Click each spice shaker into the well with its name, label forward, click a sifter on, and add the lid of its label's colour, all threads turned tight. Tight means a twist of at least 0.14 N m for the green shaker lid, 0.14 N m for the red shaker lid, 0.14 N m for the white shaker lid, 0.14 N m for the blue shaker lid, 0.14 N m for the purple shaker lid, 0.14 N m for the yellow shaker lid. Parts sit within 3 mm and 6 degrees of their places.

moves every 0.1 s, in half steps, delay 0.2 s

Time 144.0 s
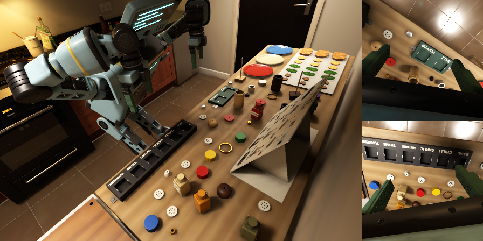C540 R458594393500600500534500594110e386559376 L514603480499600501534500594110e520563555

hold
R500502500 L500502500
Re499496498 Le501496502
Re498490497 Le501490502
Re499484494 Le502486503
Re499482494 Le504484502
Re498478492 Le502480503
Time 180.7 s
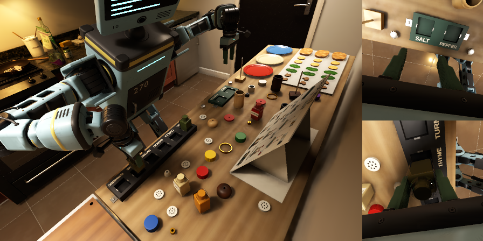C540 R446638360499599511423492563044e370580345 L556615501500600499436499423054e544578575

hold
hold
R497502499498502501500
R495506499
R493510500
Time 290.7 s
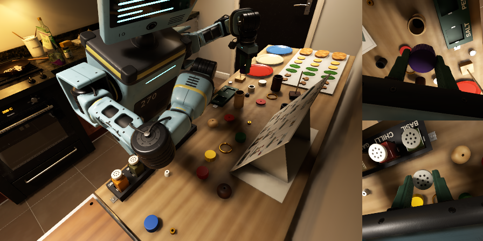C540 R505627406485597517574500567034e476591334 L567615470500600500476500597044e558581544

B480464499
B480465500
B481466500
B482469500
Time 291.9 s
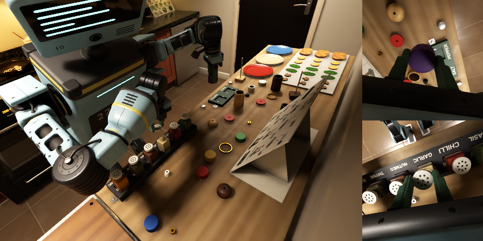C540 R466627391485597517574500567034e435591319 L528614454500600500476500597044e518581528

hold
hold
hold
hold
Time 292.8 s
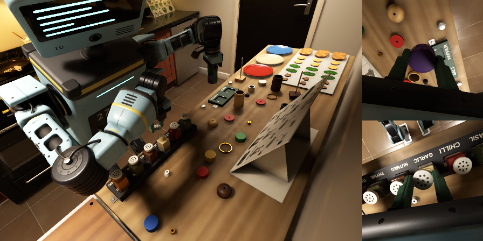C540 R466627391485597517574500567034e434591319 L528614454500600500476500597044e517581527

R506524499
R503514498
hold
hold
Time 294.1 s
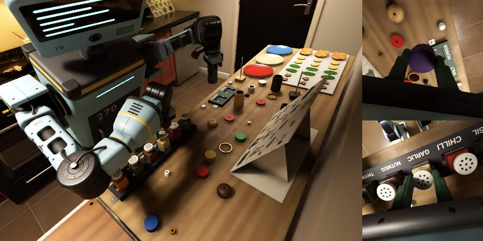C540 R469636391485597517575500566034e434596319 L528614454500600500476500597044e517581527

hold
R500502500
R500506500
R500510500
R500514500
R500520500
R500524500
R502500499
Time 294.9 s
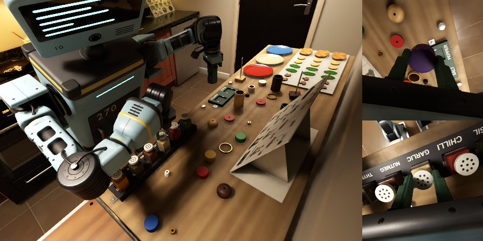C540 R469637391485597517575500566034e434597319 L528614454500600500477500597044e517581527

hold
hold
hold
hold
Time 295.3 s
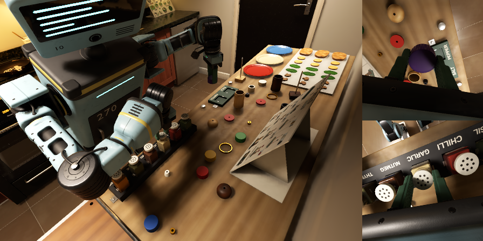C540 R469637390485597517575500566034e434597319 L528615454500600500476500597044e517581527

hold
R500500500
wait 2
R498502501
R498508501
R500512500
R500516500500500500500
R500522500
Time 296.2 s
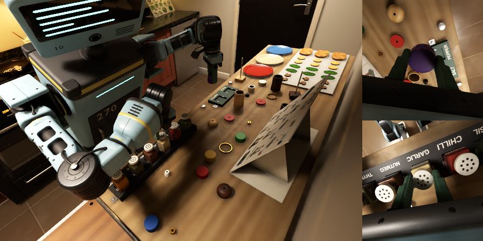C540 R469637391486597517575500566034e434597319 L528614454500600500477500597044e517581527

R500526500
R498530501
R498534501
R498538501
R498540501
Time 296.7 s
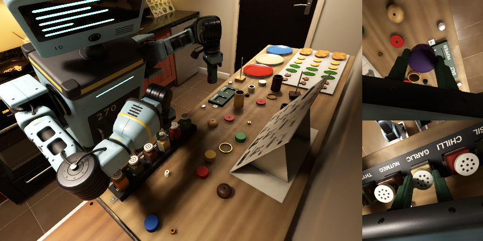C540 R469638391486598517575499566035e433597319 L528614454500600500477500597044e517581527

R500500500
hold
hold
hold
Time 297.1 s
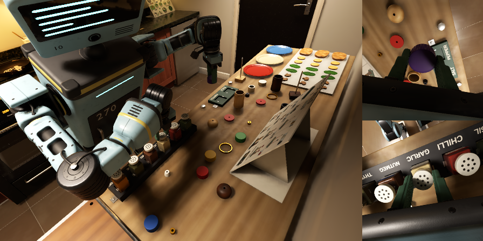C540 R469638390486598517575500566034e434597319 L528615454500600500476500597044e517581527

hold
hold
hold
hold
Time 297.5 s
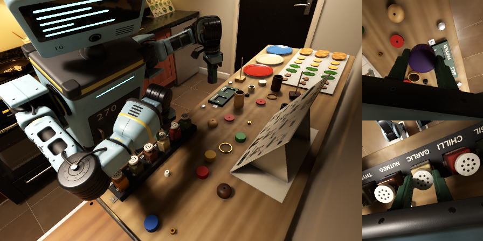C540 R469638391486598517575500566034e433598319 L528614454500600500476500597044e517581527

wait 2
R500504500
R500508500
R500512500
R500516500
R500520500
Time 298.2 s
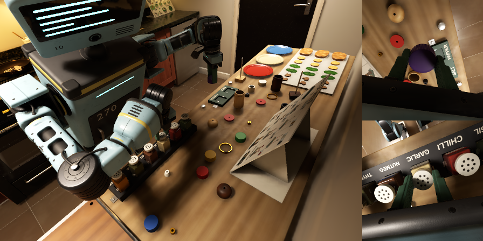C540 R469638391486598517575500566034e434597319 L528614454500600500477500597044e517581527

R500526500
R500530500
R500534500
R498538501
R502500499
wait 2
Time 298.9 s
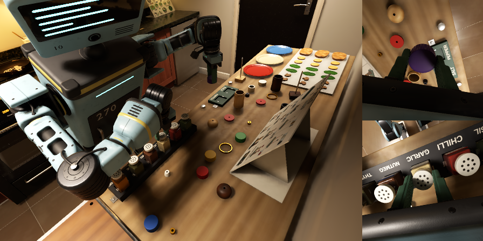C540 R469638391486598517575500566034e434598319 L528614454500600500477500597044e517581527

hold
hold
hold
R500502500500500500514 L490502487500492500500
R500498500 L476504472500480500500
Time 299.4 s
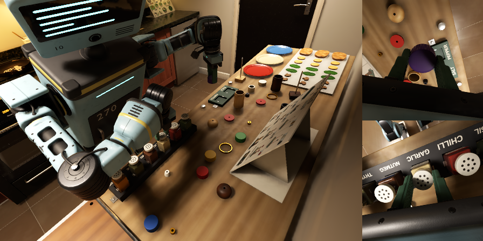C540 R469638390485598517575500566034e434598319 L528614454500600500476500597044e517581527

R499482498 L461506456500470500500
R492462491 L448506442498462501500
R475454466499500498500 L437508431499452503500
R456454440496500498500 L428508420499444503500e549480411
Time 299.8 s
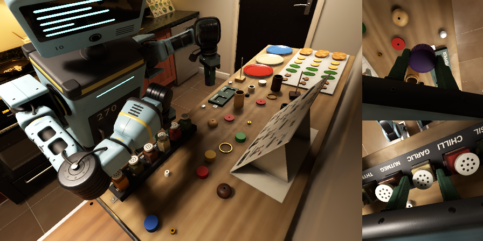C540 R469636390485598517575500566048e434597319 L523615449501600500463500593044e521580523

R444462420495500496500 L423508413500440500500e549474395
R435474409495500496500e407460428 L423508413498440501500e541474386
R430482405495500496500e391458429 L422508414498438501500e531476378
R430484405495500496500 L423508416498438501500e521476370
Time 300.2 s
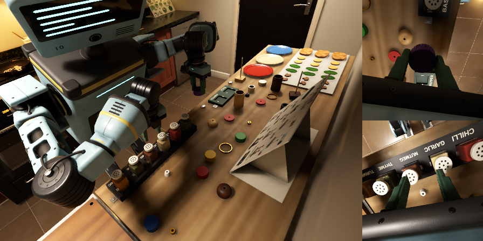C540 R461626379488598514575500566048e424591310 L508617432500600501430500572044e531576504

R433486405495500496500 L425508415499440503500e510474370
R433484405493500497500 L426508414499440503500e498472370
R433486405493500497500 L425508415498440501500
R433486405495500496500 L426508417498440501500
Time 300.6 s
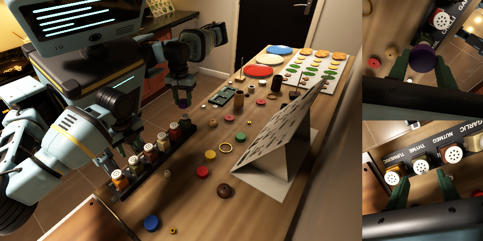C540 R445623358492599511575499566048e399586296 L491618413500600501406500534044e536570475

R433484405494500494500 L425506415498440501500
R432486404492500495500 L425508415500438500500
R434486404493500497500e372490517 L425508415500440500500e444478393
R435486406493500497500e380486526 L426510417498440501500
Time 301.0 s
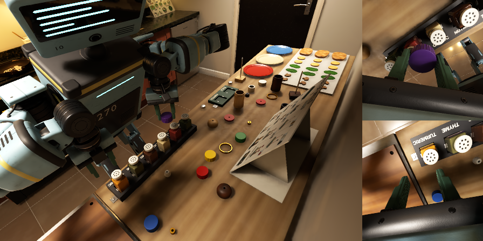C540 R430619337495600507575499566048e370585293 L474620394500600500401500489044e530566448

R440486413495500496500 L427512418498442501500
R446488423495500496500 L430516421498444501500
R458490439495500496500 L438524430498450501500
R472492458 L451530443498460501500
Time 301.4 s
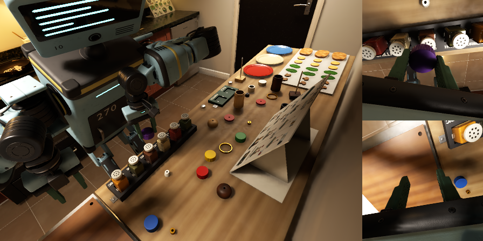C540 R415616316499600503575499566048e344583298 L458622376500600501416500446044e517562425

R489496481 L472532466500476500500
R500500496498500501500 L487530482500488500500
L496518493498494501500
hold
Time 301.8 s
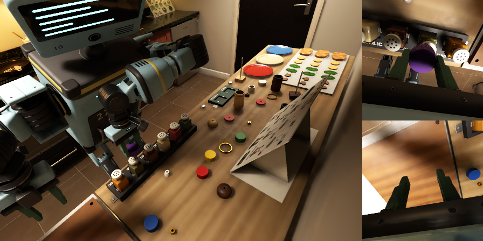C540 R408614307500600501575499566048e334583303 L447628364500600501435501424044e506564412

hold
hold
R500500500 L496512498500500500508
L492526495
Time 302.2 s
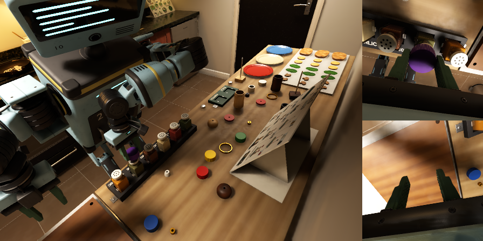C540 R408614307500600501575500566048e334583302 L446631363500600500437500422044e505565412

L493528497
L497526499
L498524501
L500522500500508500500
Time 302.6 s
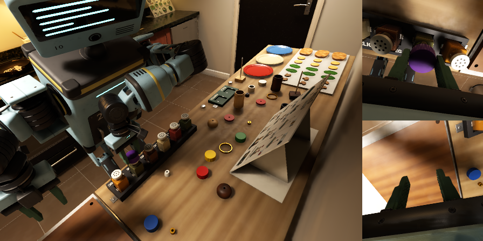C540 R408614307500600501575500566048e334583302 L445635362500600500437500422044e504567410

L500512500502544499500
L498506501502584499500
L498504501500602500500
L498504501500606500500
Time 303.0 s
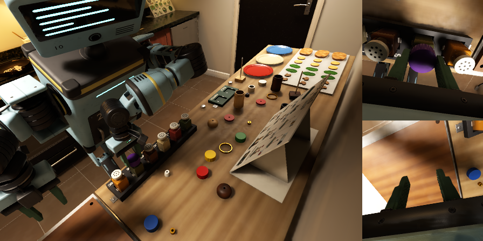C540 R408614307500600500575500566048e334583302 L445639362500600500427500431044e504570409

L500504500499606498500
L500504500499608498500e499504498
L501504502501608497500
L501504502501606497500
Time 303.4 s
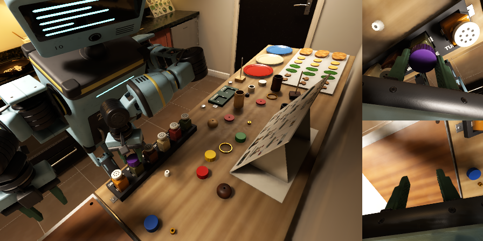C540 R408614307500600500575500566048e334583302 L445639362500600500400500502044e505573409

L501504502502606499500
L500504500502606499500
L500502500499606498500
L500502500499606498500
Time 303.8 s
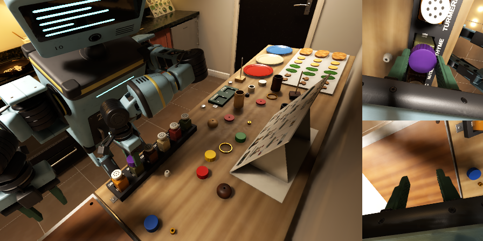C540 R408614307500600500575500566048e334583302 L445639362500600500431500573044e505574409

L500502500500606500500
L500502500500604500500
L500502500499606498500
L500502500499606498500
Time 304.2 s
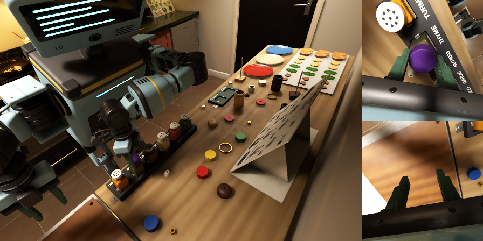C540 R408614307500600500575500566048e334583302 L445639362500600500504500600044e506577409

L500502500500604500500
L500502500502604499500e500500500
L500502500501606497500
L500500500499606498500
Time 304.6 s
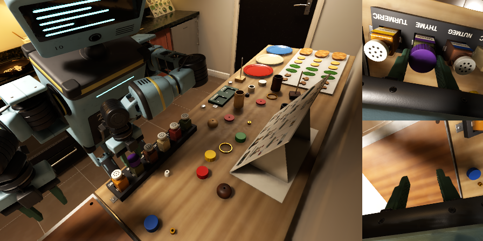C540 R408614307500600500575500566048e334583302 L445639362500600500573500568044e506579409

L500500500500604500500
L500500500502604499500
L500500500501606497500
L500500500499598498500
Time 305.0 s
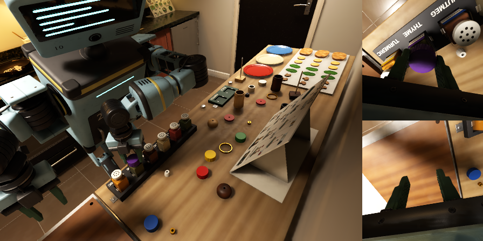C540 R408614307500600501575500566048e334583302 L445639362500600500600500495044e506579409

L500500500499560498500
L500500500499520498500
hold
hold
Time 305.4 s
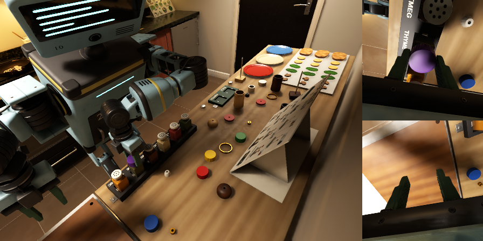C540 R408614307500600500575500566048e334583302 L445639362500600500576500435044e506580409

L500500500500500500510
L500500500500500500509
hold
hold
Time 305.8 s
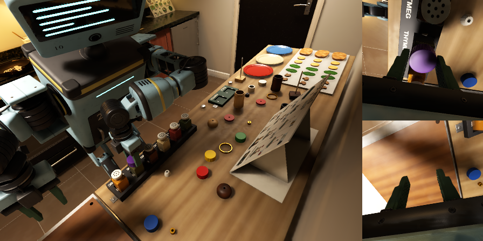C540 R408614307500600500575500566048e334583302 L445639362500600500575500434053e506580409

L500500500500476500500
L500500500500432500500
L500500500500402500500e501488502
L500500500500394500500
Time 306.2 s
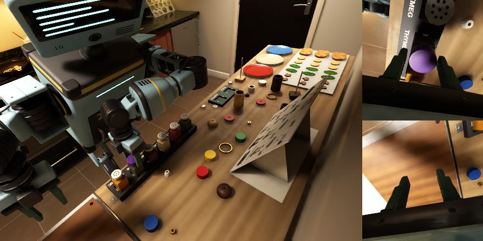C540 R408614307500600500575500566048e334583302 L445639362500600500584500446053e506580409

L500500500500392500500
L500500500499392503500
L500500500499392503500
L500500500500392500500
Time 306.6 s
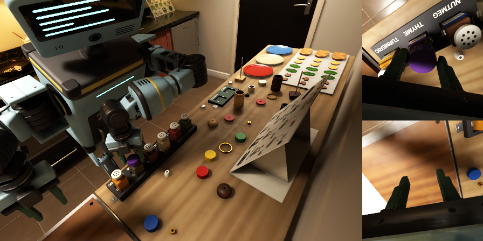C540 R408614307500600500575500566048e334583302 L445639362501600500598499522053e506578409

L499500498500394500500
L499500498498392501500
L500500500498392501500e501490502
L501500502500392500500
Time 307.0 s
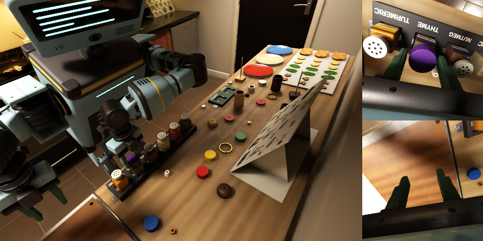C540 R408614307500600500575500566048e334583302 L445639362500600500551500586053e506578409

L501500502501394502500
L500500500498392501500
L500500500500392500500e498486501
L500500500500392500500
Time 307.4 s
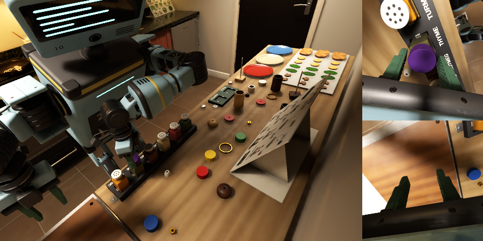C540 R408614307500600500575500566048e335583302 L445639362500600500472500596053e506576409

L500500500500392500500
L500500500498394501500
L500500500498392501500
L500500500501392502500
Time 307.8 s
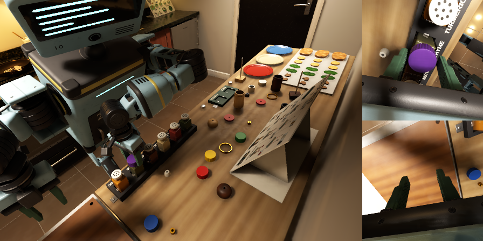C540 R408614307500600501575500566048e334583302 L445639362501600500411500545053e505574409

L500500500501392502500e495484499
L500500500500392500500
L500500500500394500500
L500500500500392500500
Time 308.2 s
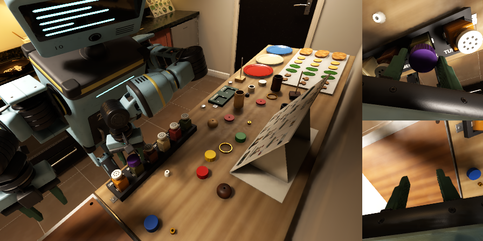C540 R408614307500600501575500566048e334583302 L445639362500600500406500466053e505572409

L500500500498392501500
L500500500498392501500
L500500500500416500500
L500500500500460500500
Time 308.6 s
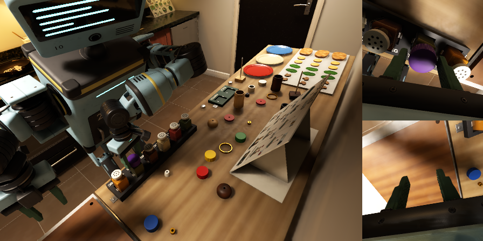C540 R408614307500600500575500566048e334583302 L445639362500600500460500408053e504569409

hold
hold
L500500500500502500487
hold
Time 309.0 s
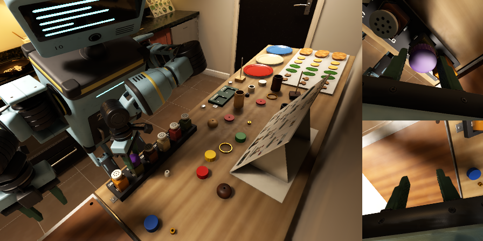C540 R408614307500600500575500566048e334583302 L445639362500600500487500401053e504567409

hold
hold
L498500501500522500500
L498500501502564499500
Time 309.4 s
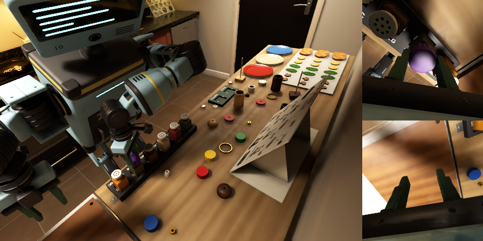C540 R408614307500600501575500566048e334583302 L445639362500600500487500401044e504567409

L500500500502594499500
L500500500502602499500
L500500500502602499500
L500500500502602499500e503506501
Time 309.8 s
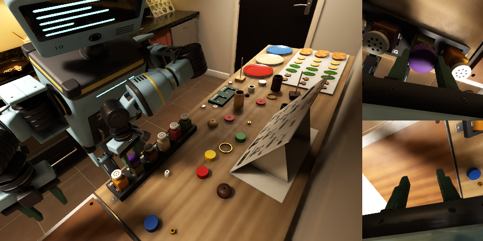C540 R408614307500600500575500566048e334583302 L445639362500600500440500420044e504569409

L500498500501602497500
L500498500501604497500
L500498500501604497500
L500498500501602497500
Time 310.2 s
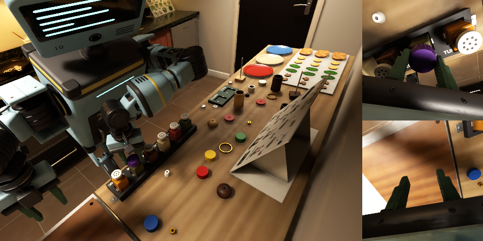C540 R408614307500600500575500566048e334583302 L445639362500600500401500485044e505572409

L500498500499604498500
L500498500499604498500
L500498500499602498500
L500498500499602498500
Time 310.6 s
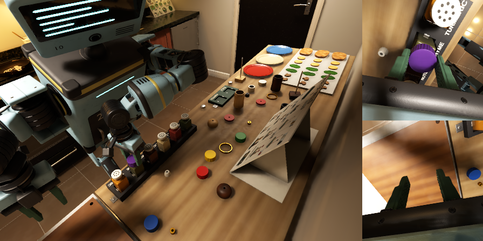C540 R408614307500600500575500566048e334583302 L445639362500600500419500559044e505575409

L500498500499604498500
L500498500499602498500e500498500
L500498500499602498500
L500498500499604498500
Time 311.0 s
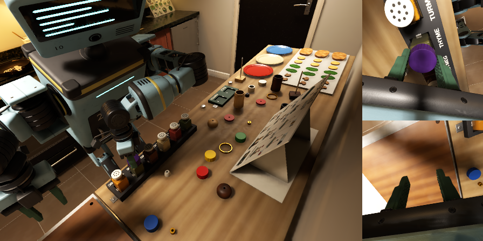C540 R408614307500600501575500566048e334583302 L445640362500600501484499599044e506577409

L500496500499604498500
L500496500499602498500
L500496500499602498500
L500496500500604500500
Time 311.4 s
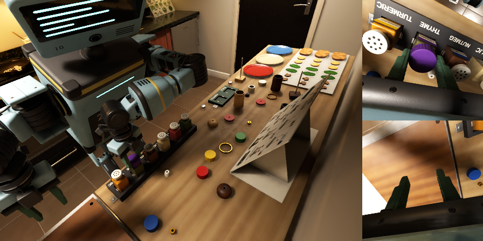C540 R408614307500600501575500566048e335583302 L445640362500600501558499582044e506578409

L500496500500604500500
L500496500500602500500
L500496500500602500500e501494502
L500496500499604498500
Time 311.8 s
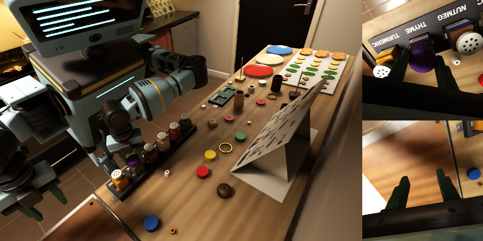C540 R408614307500600500575500566048e335583302 L445640362500600500598500517044e506580409

L500496500499582498500
L501496502500542500500
hold
hold
